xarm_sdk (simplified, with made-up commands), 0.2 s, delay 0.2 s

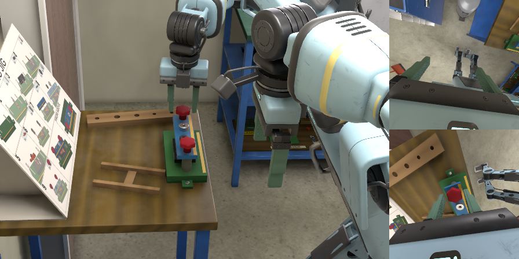R 372 -282 108, 0 0 -100, -99 13 0, 45. L 285 230 335, 0 0 -100, 0 -100 0, 110. Base. Camera 486 960 876, -10 -83 -56, -100 9 5
right.set_servo_cartesian([372.2, -282.4, 108.2, 179.8, -0.2, -97.7])
right.set_gripper_position(350)
left.set_servo_cartesian([284.6, 229.8, 335.0, 180.0, 0.0, 0.1])
left.set_gripper_position(850)
base.move(0.0, 0.0, 0.0)

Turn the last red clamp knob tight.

right.set_servo_cartesian([355.8, -295.1, 169.7, 179.8, -0.2, -92.6])
left.set_servo_cartesian([284.6, 230.1, 335.2, 180.0, -0.1, 0.1])
